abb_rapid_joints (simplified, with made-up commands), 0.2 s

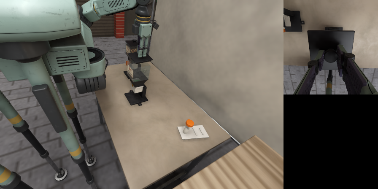R joints -90 110 50 123 53 109 -47, 509 113 329, 5 6 -100, 0 -100 -6, 27. Torso joints 611. Base. Camera 187 -481 608, 40 65 -65, 89 -44 10
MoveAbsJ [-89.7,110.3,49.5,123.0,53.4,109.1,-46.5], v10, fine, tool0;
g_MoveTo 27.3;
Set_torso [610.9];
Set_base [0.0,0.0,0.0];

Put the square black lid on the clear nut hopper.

MoveAbsJ [-90.3,109.5,50.1,124.3,53.7,108.7,-46.7], v60, fine, tool0;
g_MoveTo 17.9;
Set_base [-0.1,0.0,0.0];
